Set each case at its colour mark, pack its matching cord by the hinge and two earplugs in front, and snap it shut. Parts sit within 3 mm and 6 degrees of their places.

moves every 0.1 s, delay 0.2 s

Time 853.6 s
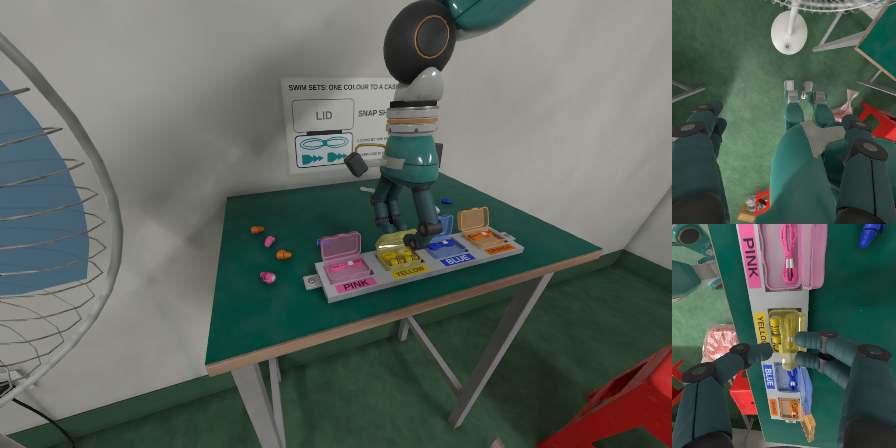C531 R523552324504599490469511594022t500480630i512518631m488519630e582451331 L443484225500600500571500571126t500575645i512426647m488426647e411412158 E455531

R503505490
R502506493
R501505496
R501504498
R501503499
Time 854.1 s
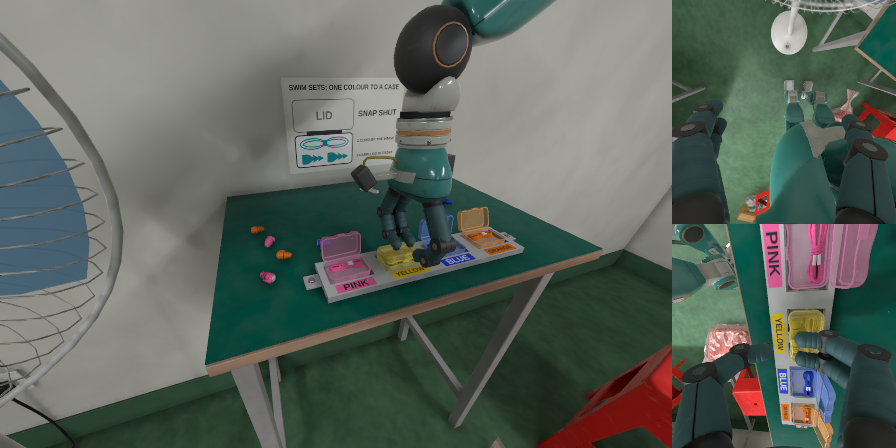C531 R525554318504599490469511594022t500480630i512518631m488519630e583452331 L443484225500600500571500571126t500575645i512426647m488426647e411412158 E455531

R500502500
R500502500
R500502500
R500502500
R500502500
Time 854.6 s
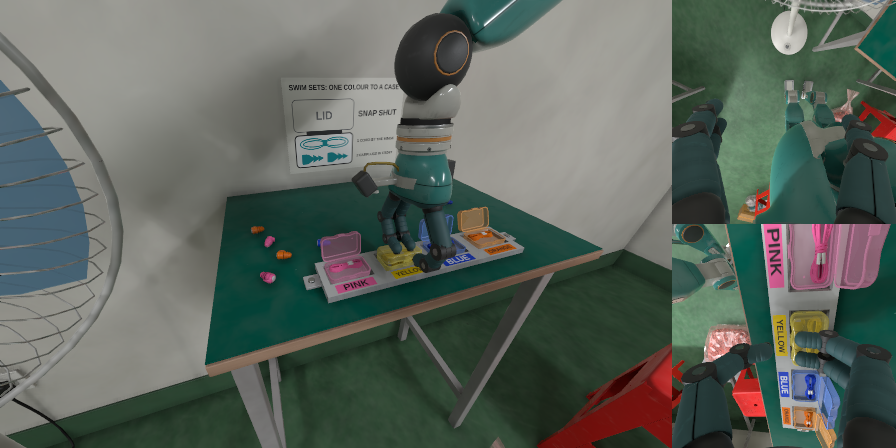C531 R525555317504599490469511594022t500480630i512518630m488519630e582453332 L443484225500600500571500571126t500575645i512426647m488426647e411412158 E455531

R500503500
R500503500
R500504499i500501501
R501505499
R501506499i500502502m500501502
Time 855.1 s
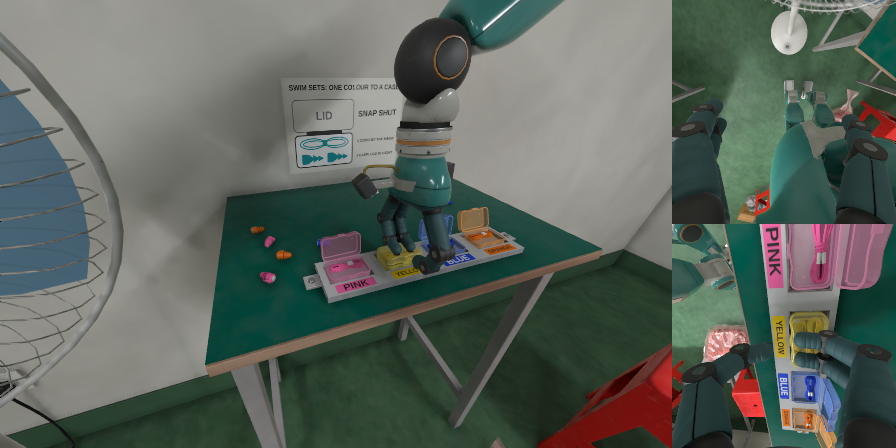C531 R525556317504599490469510595021t500480630i512517629m488518629e582453332 L443484225500600500571500571126t500575645i512426647m488426647e411412158 E455531

R501507498i500502503
R501507498i500503504
R501507498m500503504
Ri500504504
Ri500505505
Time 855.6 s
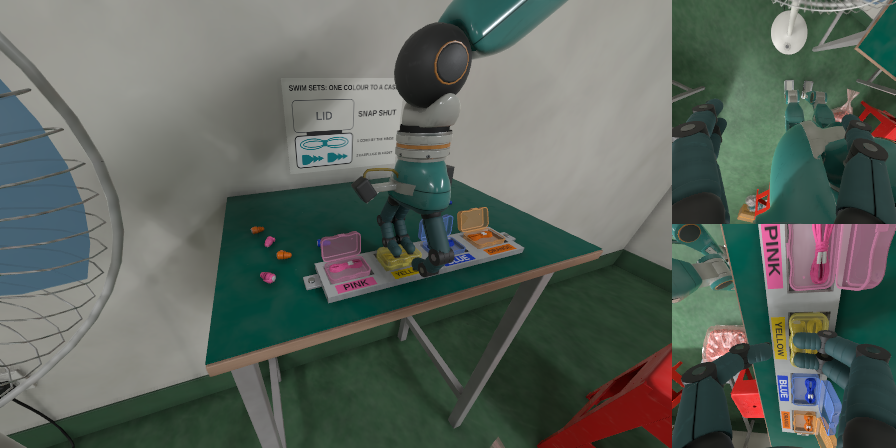C531 R525557318503600491469509595020t500480630i512516629m488517629e582454332 L443484225500600500571500571126t500575645i512426647m488426647e411412159 E455531

Rm500504505
R501506498
R501505498i500506505m500505505
R501503497i500506506m500505505
R502502497
R501502497i500506505
R501502497
R501501497i500504502
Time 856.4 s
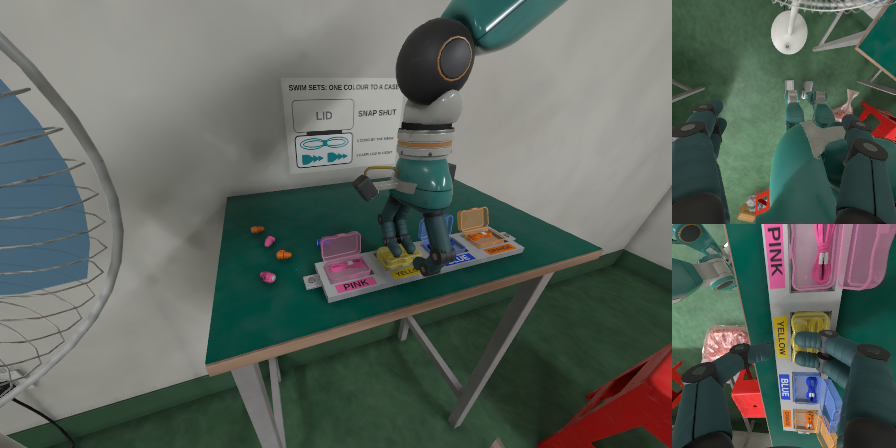C531 R525556317503600491469509595022t500480630i512518631m488519631e582453332 L443484225500600500571500571126t500575645i512426647m488426647e411412159 E455531

R501501498
R501500498i500502501m500501501
R501498498m500499500
R501495499i500500499m500499499
R500490500i500498498m500498498
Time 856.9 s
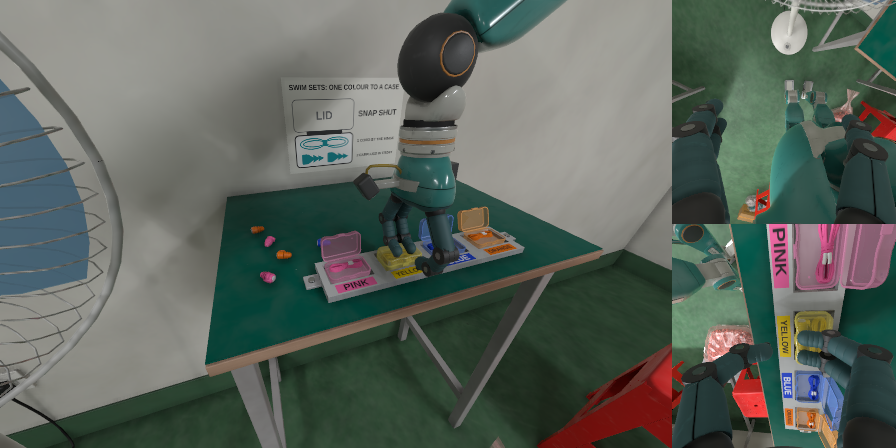C531 R526555316504599490469510595025t500480630i512522633m488521633e583453332 L443484225500600500571500571126t500575645i512426647m488426647e411412158 E455531

R498484500500498500500i500497498m500498498
R491479500500488501500i500497498m500498498e498490498
R483477499500477502500
R474481499500466503500
R469489498500459503500
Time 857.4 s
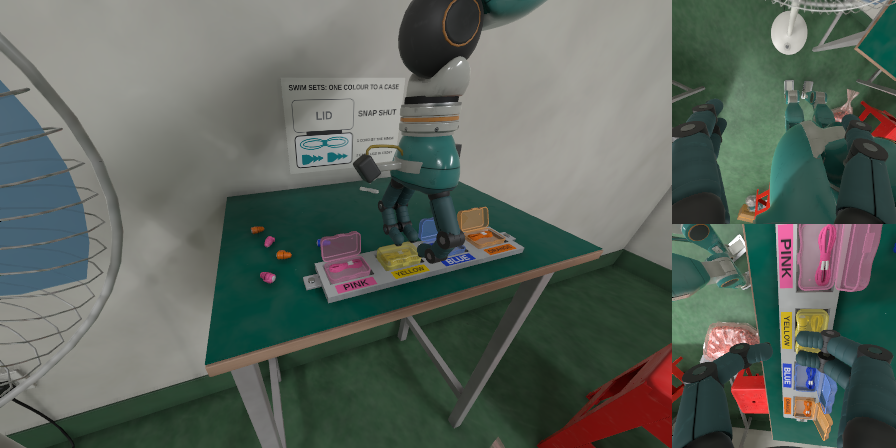C531 R525550316504599490466510593023t500480630i512520632m488520632e584450330 L443484225500600500571500571126t500575645i512426647m488426647e411412158 E455531

R466494499500456503500e468499511
R466498499499455503500e466500510
R467501499498454503500e465503508
R466501499498454504500e467503505
R467504499497454503500e464505504
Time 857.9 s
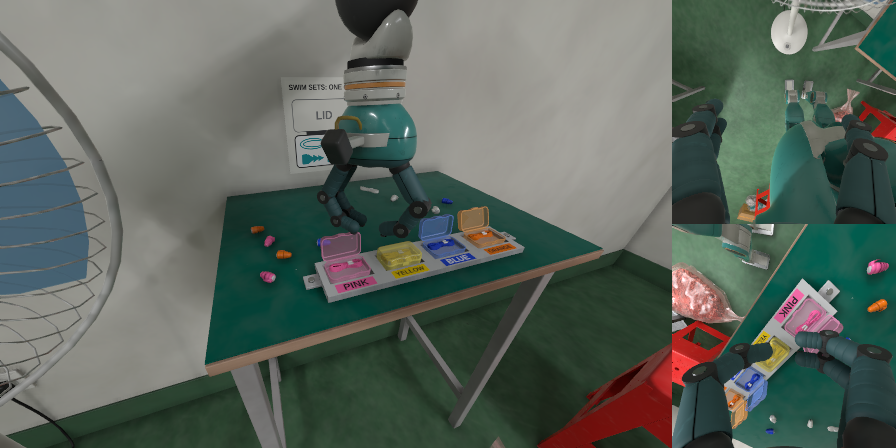C531 R509543315504600493410507542022t500480630i512519631m488519631e569448335 L443484225500600500571500571126t500575645i512426647m488426647e410412159 E455531

R467504499497454502500
R467506499496454502500
R466507499496455502500
R466513499496455501500
R468518498497456500500e460516497
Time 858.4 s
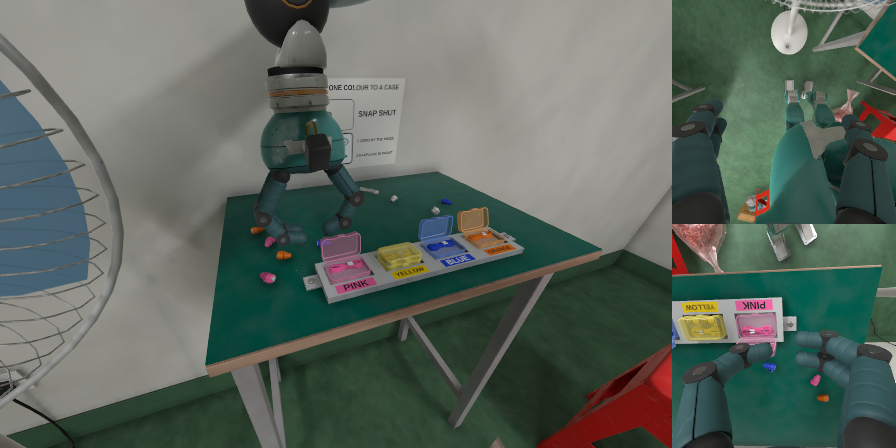C531 R491544315506599491409502459022t500480630i512519631m488519631e551452337 L443484225500600500571500571126t500575645i512426647m488426647e411412158 E455531

R475522499497465500500e466517496
R484523499498477500500
R493515500499488500500
R498505500
hold
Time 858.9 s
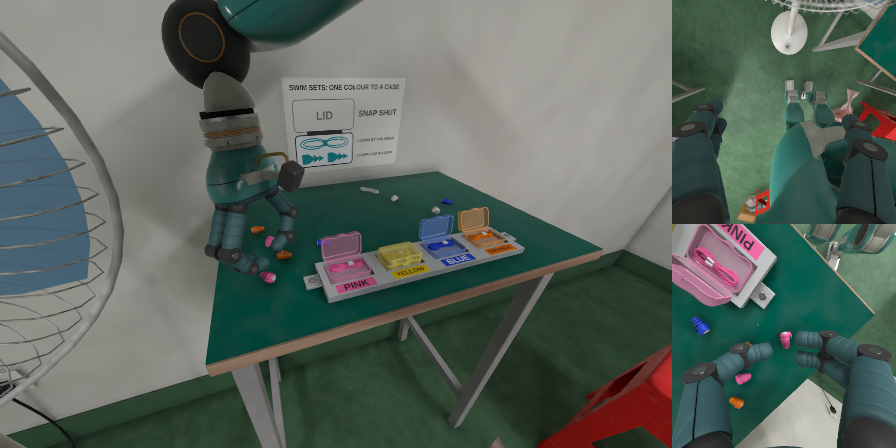C531 R476554314512599491454497411022t500480630i512519631m488519631e533461336 L443484225500600500571500571126t500575645i512426647m488426647e411412158 E455531

hold
R501509500501501501500
R502516500
R502516499
R501510500
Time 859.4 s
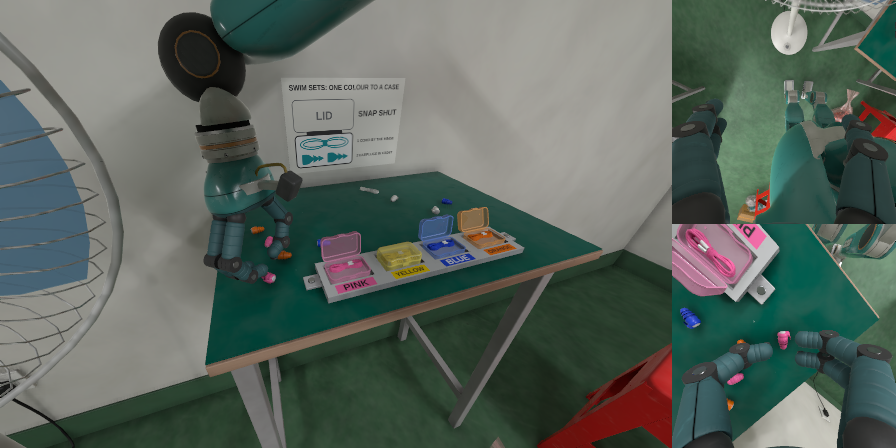C531 R475556314511599492458498410022t500480630i512519631m488519631e532463335 L443484225500600500571500571126t500575645i512426647m488426647e411412158 E455531

R500505500
hold
hold
hold
Rt500504500i500495500m500495500
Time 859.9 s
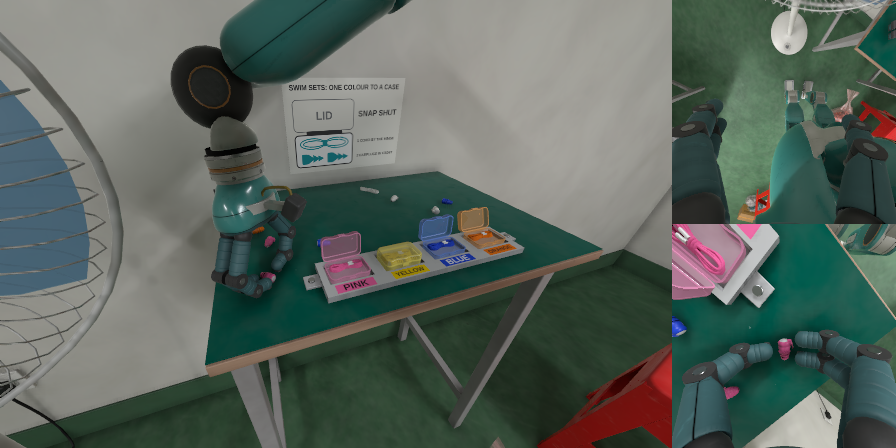C531 R476561314511599492457498410022t500480630i512519631m488519631e531466335 L443484225500600500571500571126t500575645i512426647m488426647e411412158 E455531

hold
Rt500504500i500495500m500495500
Rt500504500i500495500m500495500
Ri500495500m500495500
Rt500504499i500495500m500495500
Rt500504499i500495500m500495500
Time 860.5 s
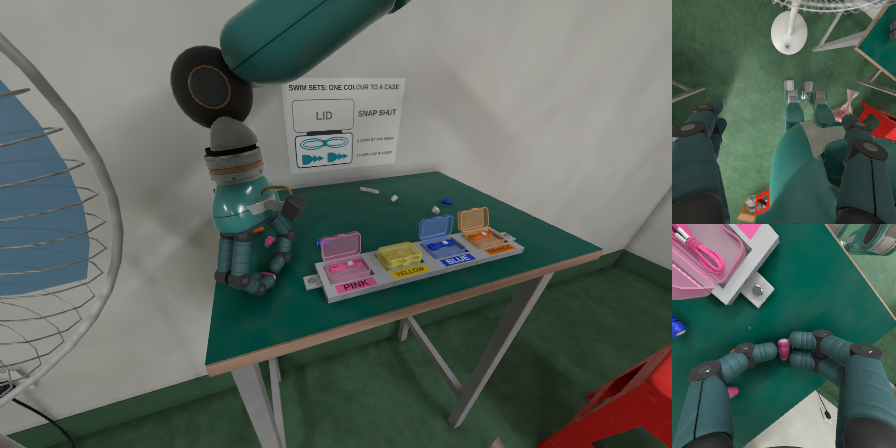C531 R476561314511599492457498410010t500485630i512512631m488512631e531466335 L443484225500600500571500571126t500575645i512426647m488426647e411412158 E455531

Rt500500499i500495500m500499500
Rt500500499i500499499m500498499
Rt500502498m500498498
R500498500
R500496500t500503499i500499499
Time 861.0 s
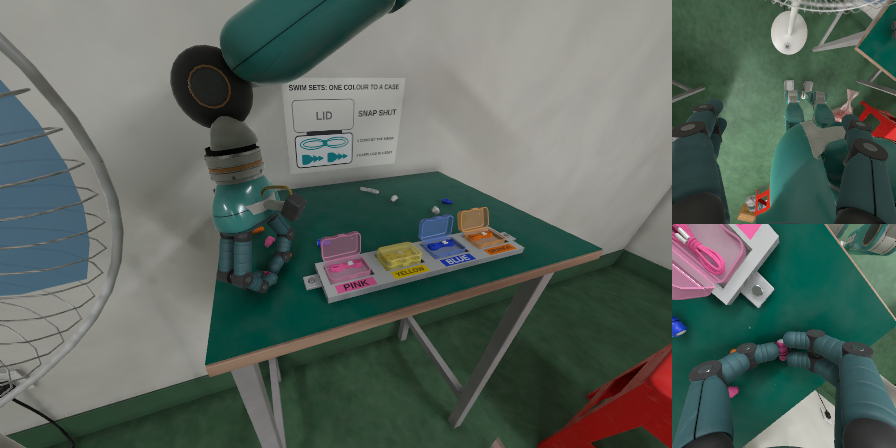C531 R476561314511599492457498410005t500486629i512507631m488509631e531466335 L443484225500600500571500571126t500575645i512426647m488426647e411412158 E455531

R500493500m500497499
R500493499
R500495500i500499500
hold
hold
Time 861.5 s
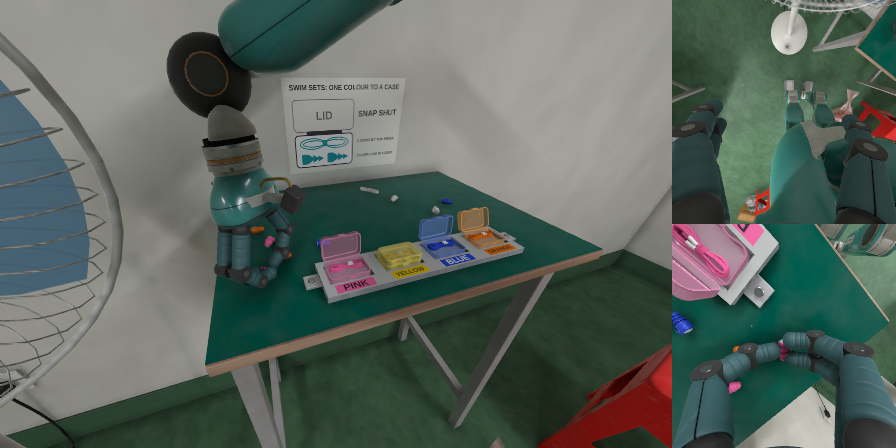C531 R476558314511599492457498410004t500487629i512507630m488510631e532464335 L443484225500600500571500571126t500575645i512426647m488426647e411412158 E455531

hold
R500495500
R500489500500501500500
R503484500500507500500
R508483500500516500500e514485502
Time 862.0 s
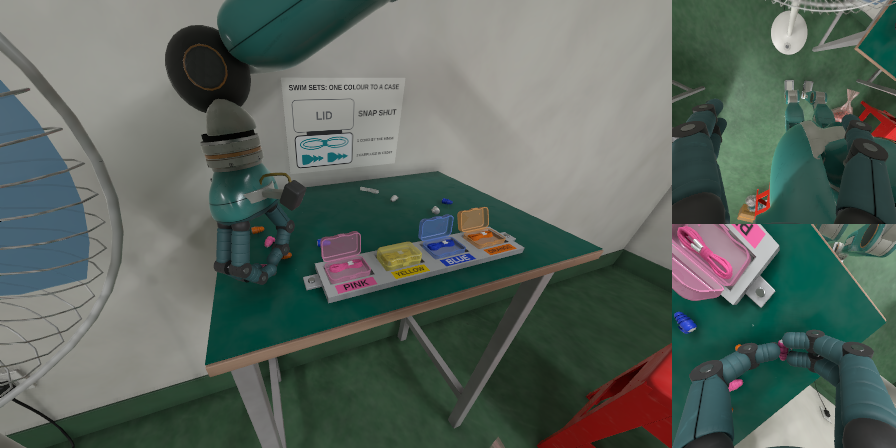C531 R476557314511599492457498410004t500487629i512507630m488510632e532464336 L443484225500600500571500571126t500575645i512426647m488426647e411412158 E455531

R515482500500529501500e523483503
R519482500501539502500e531483504
R522485499501544502500e535486503
R522487499501545502500e534487501
R522489500501546501500e533488499
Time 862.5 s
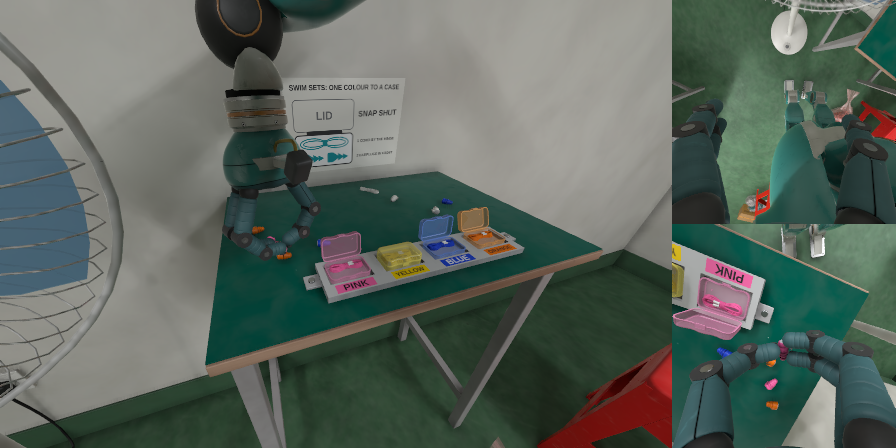C531 R482547314504599489420497440004t500487629i512507630m488510632e542456337 L443484225500600500571500571126t500575645i512426647m488426647e411412158 E455531

R523492499501546500500e531491498
R522493499502546500500e529492497
R522495499502546500500t500501500m500496498e527494497
R522497499502546500500e526495497
R521499499502546500500e523497497
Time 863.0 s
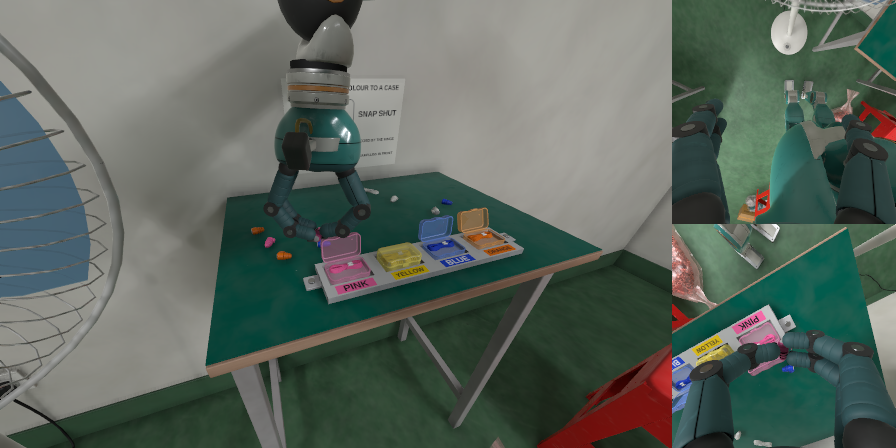C531 R493543313495600492401496511004t500487629i512507630m488510632e559451336 L443484225500600500571500571126t500575645i512426647m488426647e411412158 E455531

R521502499502546499500e518499497
R520507499501543499500e513502498
R514515499501531499500
R508521499500518499500
R503515499500508500500
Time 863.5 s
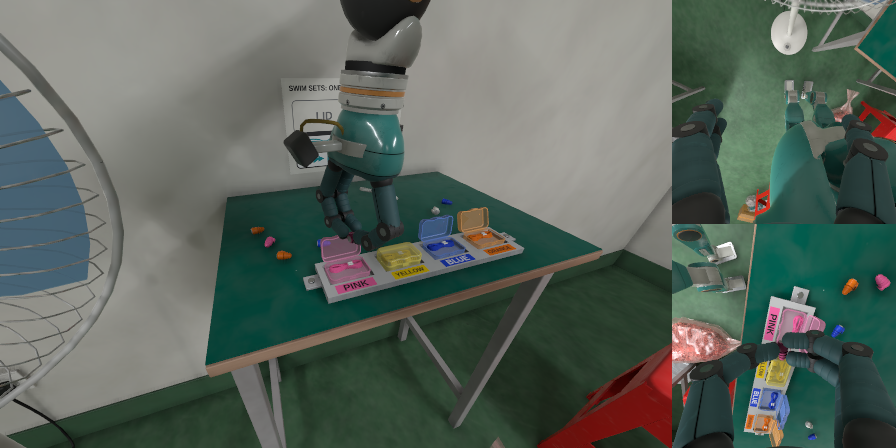C531 R505544313493600502447494584004t500487630i512507630m488509631e570449335 L443484225500600500571500571126t500575645i512426647m488426647e411412158 E455531

R501506500
hold
hold
R500506501501500500500
R499512501m500497498
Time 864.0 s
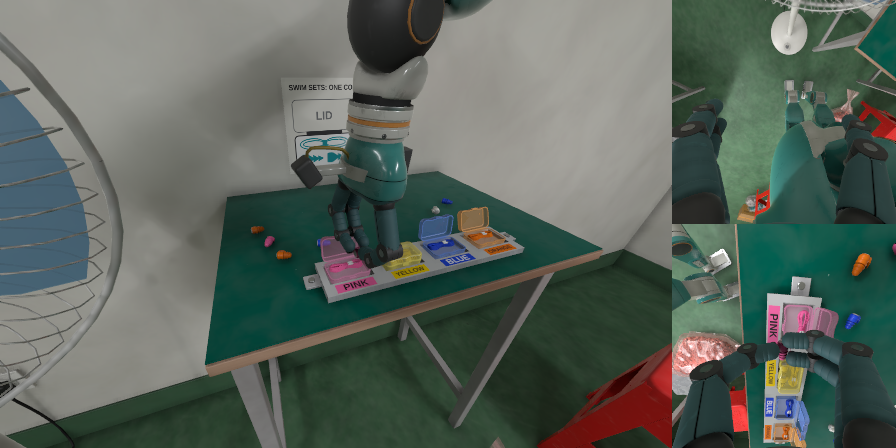C531 R507549313493600503456494590004t500487630i512507630m488509631e569453335 L443484225500600500571500571126t500575645i512426647m488426647e411412158 E455531

R499514502501500501500i500501500
R499512503t500501499m500498498
R500510503
R499508504
R499507504m500498499
